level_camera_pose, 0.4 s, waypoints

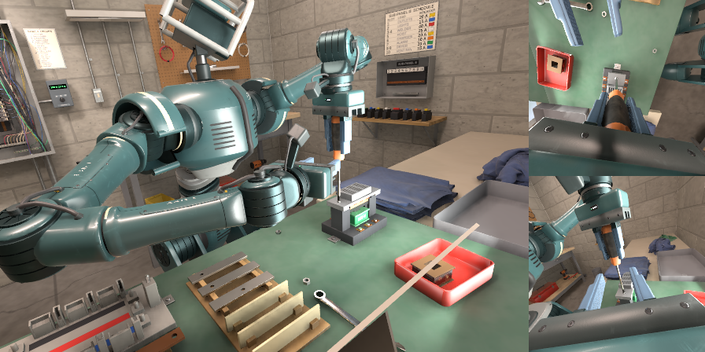R 96 180 557, 55 5 83, 83 0 -55, 44. L 149 172 647, 1 100 -1, -52 1 85, 33. Base. Camera 401, -3 33 94, 99 10 0
R524545389555505583583500445044 L537543412501600499448501585033 B500500500

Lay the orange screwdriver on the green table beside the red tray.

L537542412500600500441500580000
